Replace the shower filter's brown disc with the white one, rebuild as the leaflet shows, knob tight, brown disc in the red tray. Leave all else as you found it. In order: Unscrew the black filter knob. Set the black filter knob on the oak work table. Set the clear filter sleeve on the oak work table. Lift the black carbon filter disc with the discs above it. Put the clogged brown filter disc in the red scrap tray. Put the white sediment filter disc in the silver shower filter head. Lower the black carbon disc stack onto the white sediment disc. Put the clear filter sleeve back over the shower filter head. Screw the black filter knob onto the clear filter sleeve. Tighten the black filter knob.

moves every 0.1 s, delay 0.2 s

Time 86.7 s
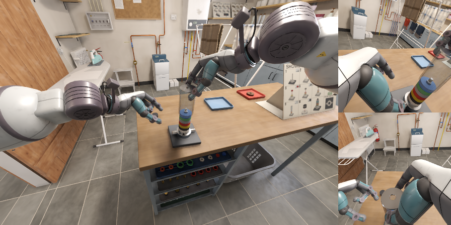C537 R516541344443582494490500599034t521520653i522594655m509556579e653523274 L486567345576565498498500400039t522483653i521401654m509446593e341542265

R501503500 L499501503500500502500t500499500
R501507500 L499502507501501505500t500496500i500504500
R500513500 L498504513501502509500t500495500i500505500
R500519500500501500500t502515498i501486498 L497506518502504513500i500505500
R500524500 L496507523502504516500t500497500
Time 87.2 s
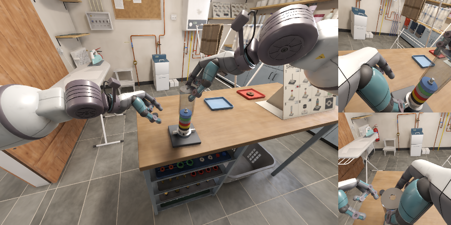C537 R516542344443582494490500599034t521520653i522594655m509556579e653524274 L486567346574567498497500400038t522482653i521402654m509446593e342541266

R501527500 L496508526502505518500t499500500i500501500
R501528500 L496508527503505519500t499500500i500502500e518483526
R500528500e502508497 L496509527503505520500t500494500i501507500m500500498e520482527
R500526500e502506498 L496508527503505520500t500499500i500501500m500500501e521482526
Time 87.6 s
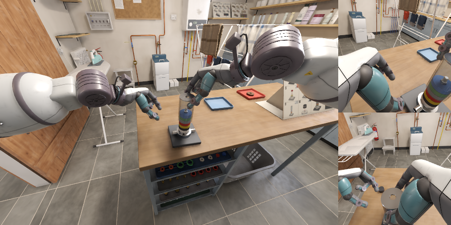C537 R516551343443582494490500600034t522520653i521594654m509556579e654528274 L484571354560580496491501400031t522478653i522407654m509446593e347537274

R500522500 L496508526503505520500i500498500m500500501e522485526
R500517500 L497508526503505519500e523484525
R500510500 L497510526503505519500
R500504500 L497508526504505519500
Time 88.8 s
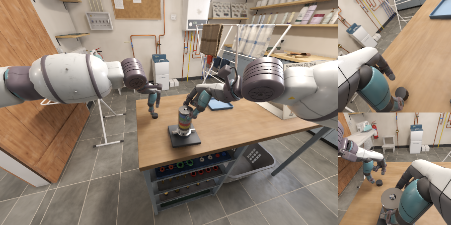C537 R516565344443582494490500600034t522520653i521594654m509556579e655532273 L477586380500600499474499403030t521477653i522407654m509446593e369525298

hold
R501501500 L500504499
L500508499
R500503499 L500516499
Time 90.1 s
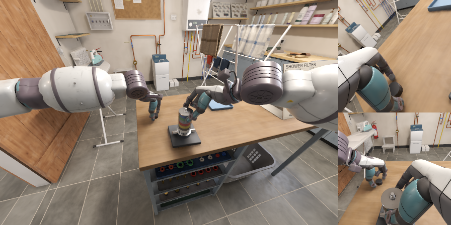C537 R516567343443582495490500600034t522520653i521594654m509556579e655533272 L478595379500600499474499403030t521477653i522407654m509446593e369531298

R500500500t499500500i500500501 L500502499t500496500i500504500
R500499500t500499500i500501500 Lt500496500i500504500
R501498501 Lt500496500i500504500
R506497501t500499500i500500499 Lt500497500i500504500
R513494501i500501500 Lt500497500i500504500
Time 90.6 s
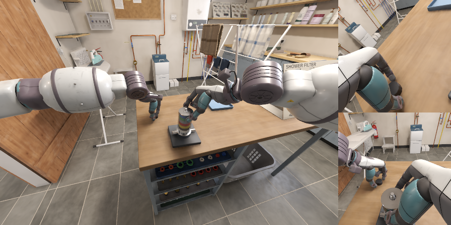C537 R516566343443582494490500600037t522519653i521596655m509556579e655533272 L478595379500600499474499403025t521473653i522410654m509446593e369531298

R525490502t500495500i500505500m500500501 L500500500t500497500i500504500
R536486503t500492500i500508500m500499506 Lt500497500i501504500
R545484505i500507500m500500507 Lt500497500i501504500
R550485505m500500507 Lt500496500i501505500
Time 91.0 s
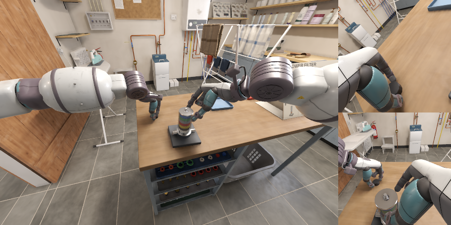C537 R523564344443582495491500600041t522516653i521599655m509556579e657532268 L478595379500600499474499403019t521470653i522415655m509446593e369531298

R554487506i500502500m500500507 Lt500498499i500503499m500500499
R556490505m500499506 Lt501493498i501508498m500500497
R553491505m500499505 L500500500500500501500t501487497i501512497m500501496
R547492505 L500499500m500500496
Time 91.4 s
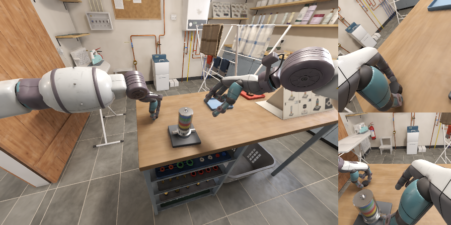C537 R546558346443582495491500600049t522510653i521605654m509555590e666532248 L478595379500600499474499403017t521469653i523417654m509446592e369531298

R535494504 L500494500t501487497i502512497m500500496e500493500
R523497503 L500488499i502513497m500500496e499490499
R510499501 L505477496500497500500m500500496e502485501
L510468491500493500500t500492499i501509498m500500496
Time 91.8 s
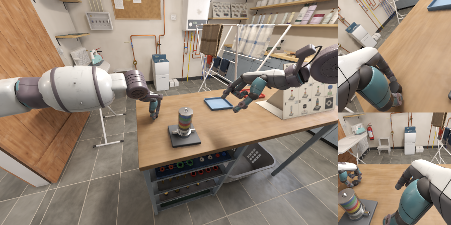C537 R560555348443582495491500600049t522510653i521605654m509554593e668532239 L478594379499600499474499403015t522467652i523417655m509446587e369530298

L518460484500489500500t500494499i501508498m500500496
L524457478500486500500t500495500i501507499m500500496e518474511
L527455475500485501500t501493499i501508499e525471515
L527454475500484501500t501491498i501509498m500499498e528467514
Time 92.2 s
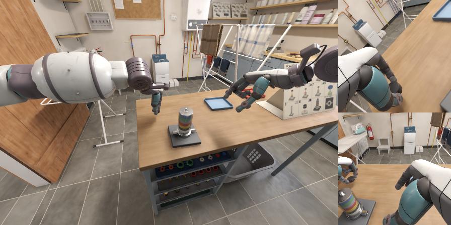C537 R562555348443582495491500600049t522510653i521605654m509554593e668532238 L482581375500600499485500401016t521467653i523417655m509446582e371524299

L527454476500484501500t501489497i501511497m500499498e531466514
L527455476500484501500t501488497i502512497m500498498e533465513
L527458476500483501500t501487497i502513497m500499499e536467513
L528462474499483501500e540469513
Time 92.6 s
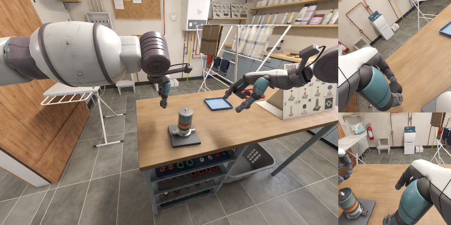C537 R562555348443582494491500600049t522510653i521605654m509554593e668532238 L493563365500600500506500400016t522467653i523418655m509445579e381512305

L533472470499484501500e544473514
L537484466499485501500e548473513
L536496467500487501500e548468508
L531505471500488501500e542471505
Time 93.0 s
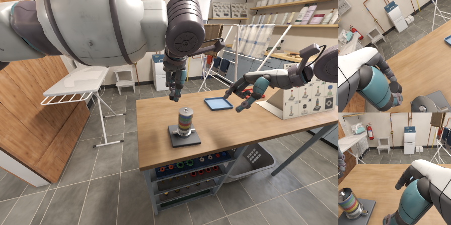C537 R562555348443582494491500600049t522510653i521605654m509554593e668532238 L505550354501600500529500404016t522467653i523418655m509444578e395500309

L519511482
L508513492
L500510499
R499500501 L499505500499500500500t501492499i501509498
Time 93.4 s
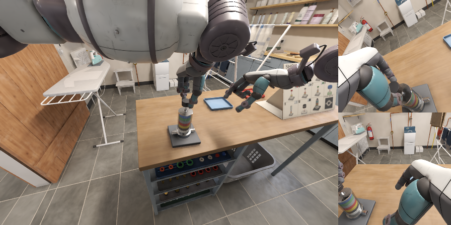C537 R562555348443582495491500600049t522510653i521605654m509554593e668532238 L515552344500600500541500409016t522467653i523418655m509444578e411491313

Lt500496500i500505499
Lt501495499
Lm500500501
hold
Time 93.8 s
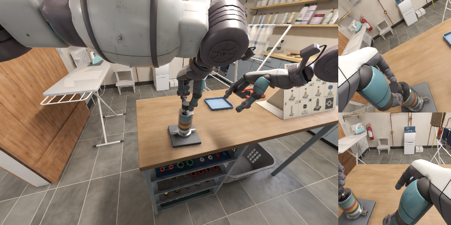C537 R562555348443582495491500600049t522510653i521605654m509554593e668532238 L515554344500600499541499409017t521468653i523418655m509444578e412492313

hold
L501500501
L502501502
L502504501
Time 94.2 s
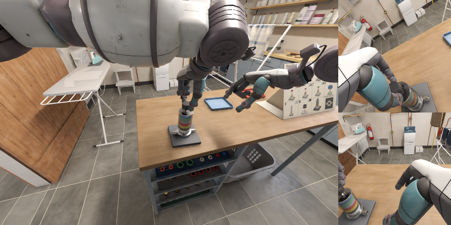C537 R562555348443582495491500600049t522510653i521605654m509554593e668532238 L515554344500600499541499409017t522468653i523417655m509444579e412492313

L500506501
L499506500
L499506500
L500506500t500495499
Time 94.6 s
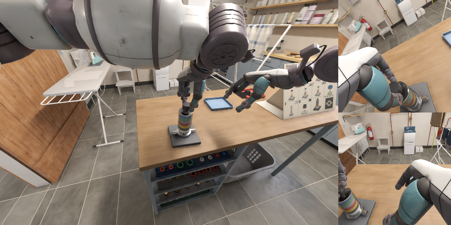C537 R562555348443582495491500600049t522510653i521605654m509554593e668532238 L516555344500600499541499409017t522468653i523417655m509444579e412493313

L500498500
Lt499495499i501507498
hold
hold
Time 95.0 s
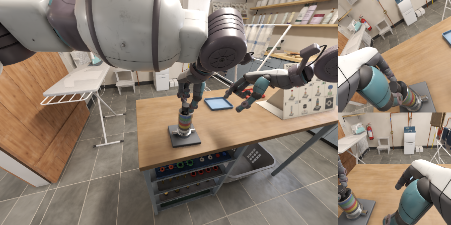C537 R562555348443582495491500600049t522510653i521605654m509554593e668532238 L516556344500600499541499409016t522467653i523418655m509444579e412493314

hold
hold
hold
L501500500
L501500501
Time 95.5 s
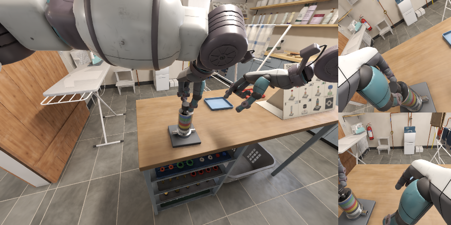C537 R562555348443582495491500600049t522510653i521605654m509554593e668532238 L516555344500600499541499409015t521467653i523419654m509444579e412493314

L501501501
L501502501
L501504500
L500505500
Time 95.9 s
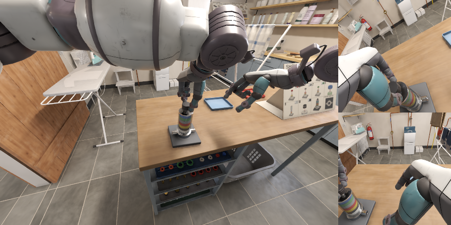C537 R562555348443582495491500600049t522510653i521605654m509554593e668532238 L516556344500600499541499409015t521467653i523419654m509444579e412493314

L500506500
L500505500
L500504500t501494499i500505499
Lt502493499i501505499
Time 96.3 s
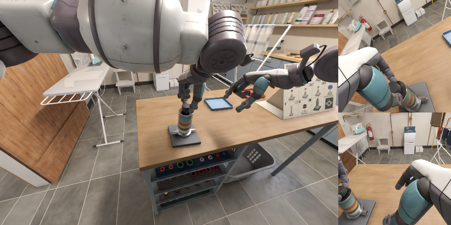C537 R562555348443582495491500600049t522510653i521605654m509554593e668532238 L516558345500600499541499409015t521467653i523419654m509444579e413494314

Lt502492499i501507499
Lt502491498i501508498
Lt501490498i501510498
L500502500500501500500t502488497i502512497m500500499
L500502499500506500500t502487497
L500502499500513500500
L500502499500521500500e479503494
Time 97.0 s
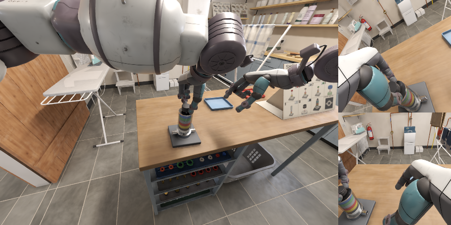C537 R562555348443582495491500600049t522510653i521605654m509554593e668532238 L516558345500600500541500409014t521466653i523420654m509444579e413495314

L500502499500526500500
L500502499500531500500
L500502499499533499500
L500502500499533499500e465516490
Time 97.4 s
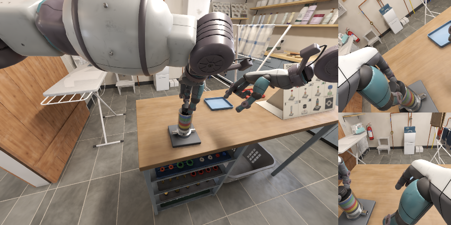C537 R562555348443582495491500600049t522510653i521605654m509554593e668532238 L516558344499600500517500401013t523465653i524420654m509444578e406496313

L499502500499530499500
L500502500500525499500
L500502500500519499500
L500502501500511499500
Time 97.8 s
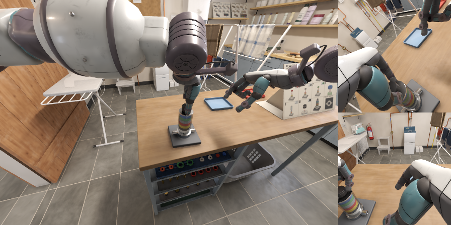C537 R562555348443582495491500600049t522510653i521605654m509554593e669532238 L517558344498600500474500404013t523465653i524420654m509444578e394501309

L500502501
hold
hold
Lt499494499i500506499
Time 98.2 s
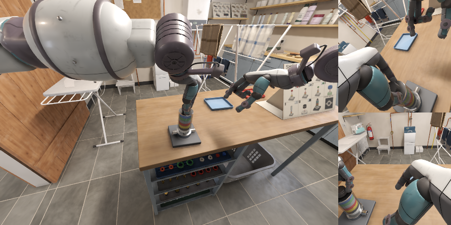C537 R562555348443582495491500600049t522510653i521605654m509554593e668532238 L516558344499600501457500410013t523465653i524421654m509444578e389505308

L498502502t501500500i500500501
L495502503t500501500i500499500
L491501503
L486501505t499500500i500499499
L483500506t498500500e486501492
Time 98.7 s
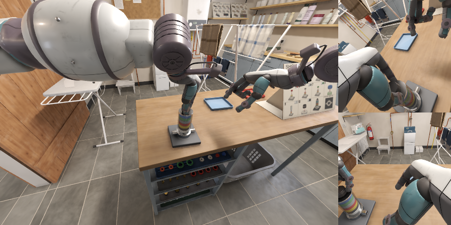C537 R562555348443582495491500600049t522510653i521605654m509554593e668532238 L515558344500600500457500410016t525468653i524419655m509444578e388505308

L483499499t498503499i500497499m500500501e486499491
L490499488t498506500i499493500m500501506e491497493
L512499480m500500507e509495504
L534500480i499497500m500500507e531490515
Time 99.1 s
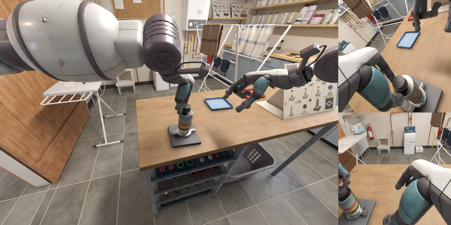C537 R562555348443582495491500600049t522510653i521605654m509554593e669532238 L510558344500600500457500410020t523470653i523415654m509444579e384506305

L540500498499501501500t499501500i500503500m500500507
L526500519i501508500m500501506
L493500531m500501505
L466501525i500501500e471508487
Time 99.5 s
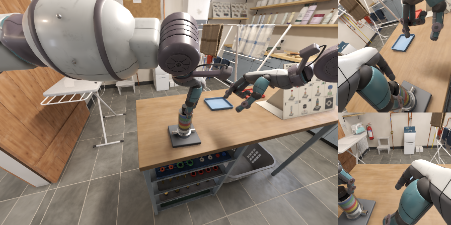C537 R562555348443582495491500600049t522510653i521605654m509554593e668532238 L520558341499600500457500410027t522474653i522408654m509445589e391503308

L460500502
L473499481t493494499
L508500470
L534500476t499499500e528489513
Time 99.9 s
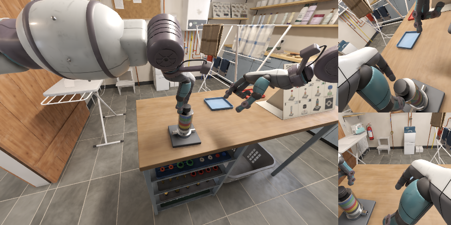C537 R562555348443582495491500600049t522510653i521605654m509554593e669532238 L511558346499600500457499410028t522476653i522410655m509446592e386505306

L541500497
L526500519t501500500i501509499
L493500530i500503500
L466501525i500501500e473509488
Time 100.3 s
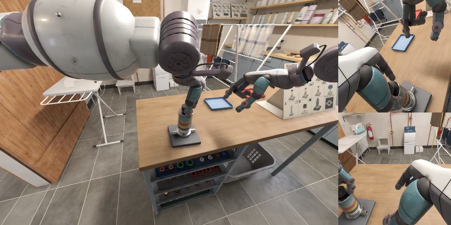C537 R562555348443582495491500600049t522510653i521605654m509554593e668532238 L520558341499600500457500410026t521474653i522409655m509446592e391503308

L460500502e464504481
L473499482t494494500
L507500470
L534500475t499499500
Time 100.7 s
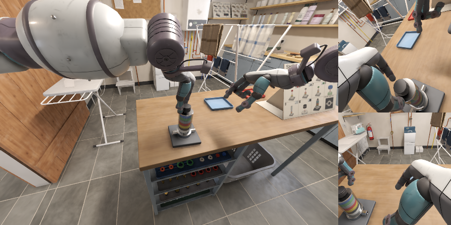C537 R562555348443582495491500600049t522510653i521605654m509554593e669532238 L510557345500600500457500410026t522475653i522410655m509446592e384505304

L541501497e536494519
L526501519t500501500i501509500e525498513
L493499531i500502500e497502499
L466500525e472507487
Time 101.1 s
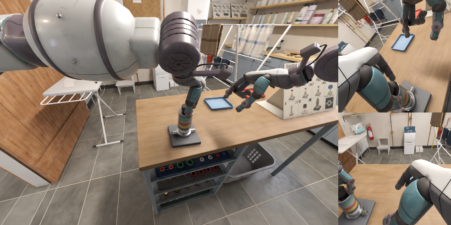C537 R562555348443582495491500600049t522510653i521605654m509554593e668532238 L520558341499600500457499410026t521474653i522409655m509446592e391504308

L460500502
L473500481t494493499
L507500470
L534500476t500499500e528491514
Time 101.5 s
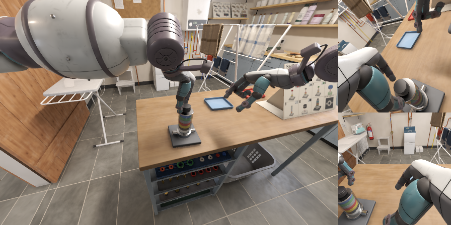C537 R562554348443582495491500600049t522510653i521605654m509554593e669532238 L510558345500600500457500410027t521475653i522410655m509446592e384505304

L541500497e537490518
L527500519i501509499
L493500530i500502500
L466500525
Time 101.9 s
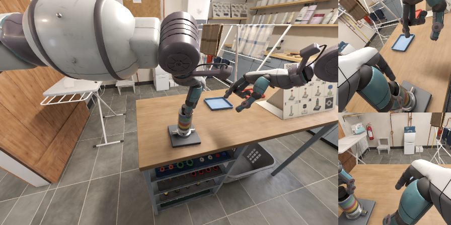C537 R562555348443582495491500600049t522510653i521605654m509554593e668532238 L520558341499600500457500410026t521474653i522409655m509446592e391503308

L459500502e463505481
L473500481t494494499
L507500470
L534500475
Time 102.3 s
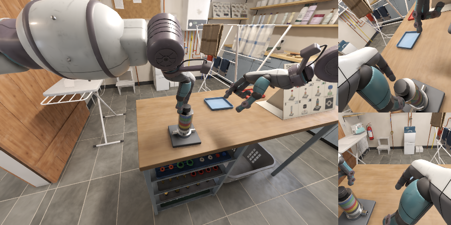C537 R562555348443582495491500600049t522510653i521605654m509554593e669533238 L511558346499600500457499410028t522476654i522410655m509446592e386506306

L541500498e536491518
L527501519i501509499
L493499530
L466500525i500501500
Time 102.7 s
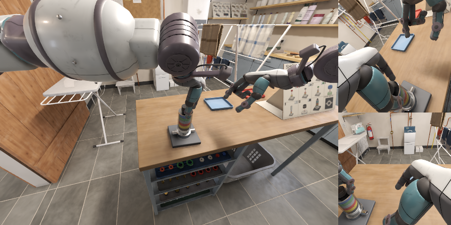C537 R562555348443582495491500600049t522510653i521605654m509554593e668532238 L520558341499600500457500410026t521474653i522409655m509446592e391503308

L460500503i500499500e464507482
L474500482e473499484
L507500470
L534499475
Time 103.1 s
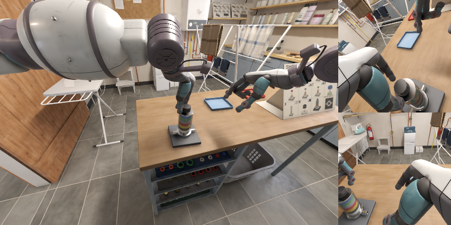C537 R562555348443582495491500600049t522510653i521605654m509554593e669532238 L511558346499600500457500410027t521475653i522410655m509446592e386506306

L541500497
L526501519i501509499e524498513
L492500531i500503500e495504499
L465500525i500501500e472507487
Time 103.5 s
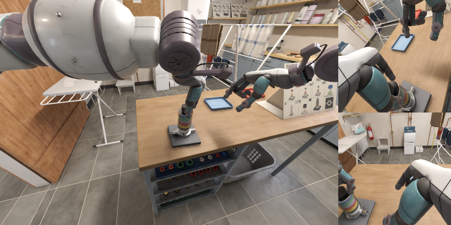C537 R562555348443582495491500600049t522510653i521605654m509554593e668532238 L521558342499600500457499410026t521474653i522409655m509446592e393503310

L460500502t499500500e464507482
L474500482t495494499e473502485
L508500470t499497500e502495500
L534500476t500499500e529491514
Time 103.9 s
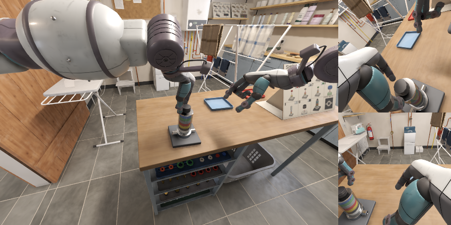C537 R562555348443582495491500600049t522510653i521605654m509554593e669532238 L511558346499600500457500410027t522476653i522410655m509446592e386505306

L541500497e536494519
L526501519i501509500e524499513
L492500531i500502500e496507500
L465500526e471508487
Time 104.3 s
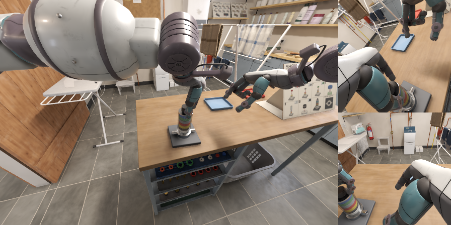C537 R562555348443582495491500600049t522510653i521605654m509554593e668532238 L520558341499600500457500410026t521474653i522409655m509446592e391503308

L460499502
L474499481t494494499
L508500470
L533500475t500499500e526491513
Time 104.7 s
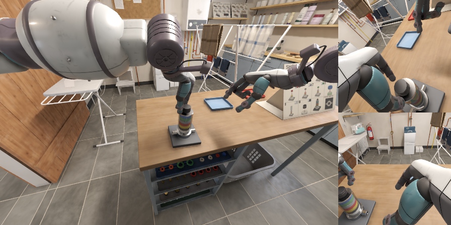C537 R562555348443582495491500600049t522510653i521605654m509554593e669532238 L510558345500600500457500410027t521475653i522410655m509446592e384505304

L532500492e528493514
L514500508i501509499e512497506
L494499515i500502500
L486500511
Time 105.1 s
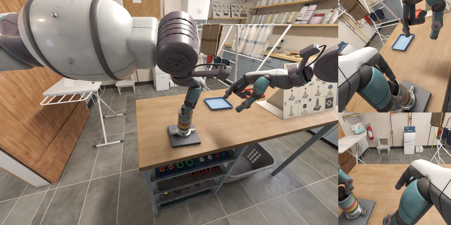C537 R562555348443582495491500600049t522510653i521605654m509554593e667532238 L518558341499600500457499410026t521474653i522410655m509446592e390503308

L490500506
L497500502
hold
hold
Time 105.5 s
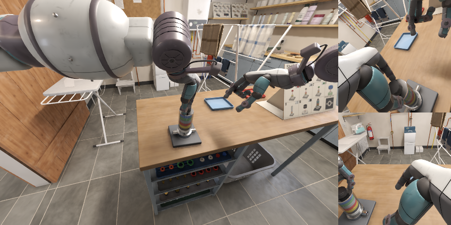C537 R562555348443582495491500600049t522510653i521605654m509554593e669532238 L515557344499600500457499410026t521474653i522410655m509446592e389504307

hold
L491500504
L484500507
L481500500
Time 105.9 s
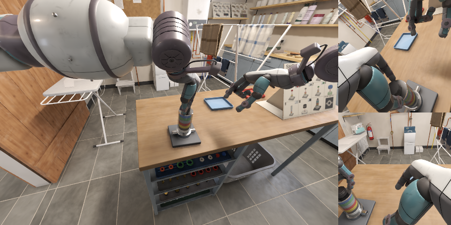C537 R562555348443582495491500600049t522510653i521605654m509554593e668532238 L515557344499600500457499410026t521474653i522410655m509446592e388504307

L489500489
L512500480e508492503
L534500481e530490515
L540501498e536491518
